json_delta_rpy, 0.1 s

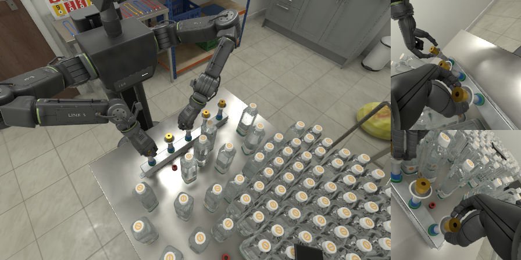R 447 -140 171, -15 -4 -99, 95 26 -16, 30, tips 12 18 104, 20 61 105, 5 62 106, -8 34 49, -19 34 44. L 448 57 169, 1 16 -99, 7 99 16, 30, tips 15 -17 104, 20 -60 105, 5 -60 105, -8 -35 48, -18 -34 44. Base. Camera 831 -242 823, -43 38 -82, 64 77 3

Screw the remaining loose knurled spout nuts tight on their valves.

{"right": {"position": {"x": 0.0, "y": -0.6, "z": 0.1}, "rotation": {"roll": 0.3, "pitch": -0.2, "yaw": 11.2}, "grip": 0.45, "ring": {"ring_x": 0.8, "ring_y": -1.1, "ring_z": 0.6}}, "left": {"position": {"x": 0.5, "y": 0.2, "z": -0.4}, "rotation": {"roll": -0.2, "pitch": 0.3, "yaw": 11.3}, "grip": 0.44, "little": {"little_x": 1.0, "little_y": 1.0, "little_z": 0.3}}}
